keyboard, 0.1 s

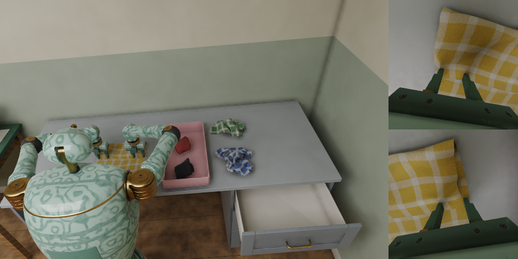R -410 1164 1120, 0 100 8, 100 -1 0, 47. L -628 1163 1124, 0 100 8, 100 0 1, 45. Base. Camera 1179, -4 66 75, 100 7 0

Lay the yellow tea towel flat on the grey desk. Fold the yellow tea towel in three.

R> d1 z5 L> a2 z7
